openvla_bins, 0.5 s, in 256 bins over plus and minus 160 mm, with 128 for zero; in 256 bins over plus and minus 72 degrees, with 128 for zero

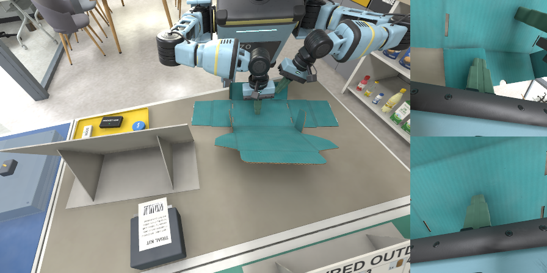R 212 -104 792, 16 68 71, -98 5 18, 0. L 302 -194 808, -36 55 76, -93 -26 -25, 0. Base. Camera 587, -7 -62 -78

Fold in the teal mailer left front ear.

108 97 94 134 139 131 0 131 128 113 128 129 129 0 128 128 128
